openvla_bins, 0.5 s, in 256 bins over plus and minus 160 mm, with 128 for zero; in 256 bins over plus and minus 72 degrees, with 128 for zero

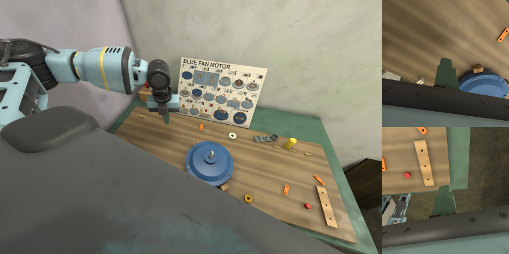R 528 231 366, 0 65 76, 99 12 -10, 0. L -100 -26 577, -1 64 77, 100 -1 2, 0. Base. Camera 576, 0 -64 -77

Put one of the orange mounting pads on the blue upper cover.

128 128 128 128 128 128 0 128 128 128 128 128 128 3 129 79 154
